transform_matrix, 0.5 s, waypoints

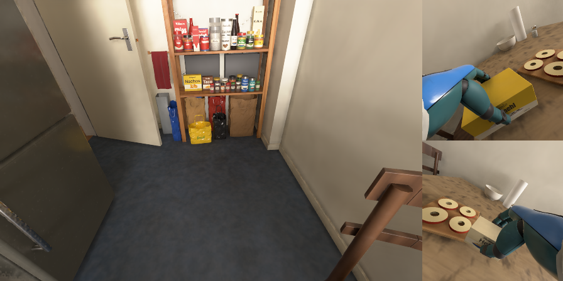R 450 -175 819, 23 26 -94, 97 -1 24, 45, tips 15 17 124, 21 77 125, 4 77 125. L 448 195 820, 23 -26 -94, -97 0 -24, 89, tips 16 3 125, 21 -103 125, 3 -97 126. Base. Camera 345 522 1103, 1 83 -56, 100 -3 -3
right matrix: -0.058 0.971 0.233 0.450 0.964 -0.006 0.264 -0.175 0.258 0.240 -0.936 0.819; gripper: 0.045; thumb: 0.015 0.017 0.124; index: 0.021 0.077 0.125; middle: 0.004 0.077 0.125
left matrix: -0.063 -0.972 0.227 0.448 -0.965 0.002 -0.261 0.195 0.253 -0.236 -0.938 0.820; gripper: 0.089; thumb: 0.016 0.003 0.125; index: 0.021 -0.103 0.125; middle: 0.003 -0.097 0.126
base: 0.000 0.000 0.000

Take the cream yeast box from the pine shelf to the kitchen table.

right matrix: -0.160 0.968 0.195 0.471 0.955 0.102 0.278 -0.191 0.249 0.231 -0.941 0.820; gripper: 0.029; thumb: 0.017 0.042 0.118; index: 0.020 0.060 0.122; middle: 0.004 0.070 0.124
left matrix: -0.063 -0.972 0.228 0.447 -0.965 0.001 -0.263 0.198 0.255 -0.236 -0.938 0.821; gripper: 0.074; thumb: 0.017 -0.035 0.123; index: 0.020 -0.085 0.128; middle: 0.004 -0.085 0.126
base: 0.000 0.001 0.000
